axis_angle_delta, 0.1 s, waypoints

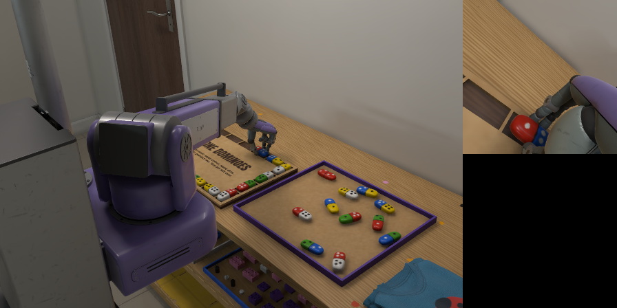R 645 382 34, 0 0 -100, 100 -1 0, 24, tips 15 25 122, 24 64 123, 6 64 122, -8 28 64, -17 31 56. Base. Camera -310 -810 883, 50 71 -49, 80 -60 -6

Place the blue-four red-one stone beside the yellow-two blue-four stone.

position: 0.0 0.1 0.0; gripper: 2.3; thumb: 0.0 -0.1 0.0; index: 0.0 0.1 0.0; middle: 0.0 0.1 0.0; ring: 0.0 0.0 -0.2; little: 0.0 0.0 0.1
base: 0.0 0.0 0.0
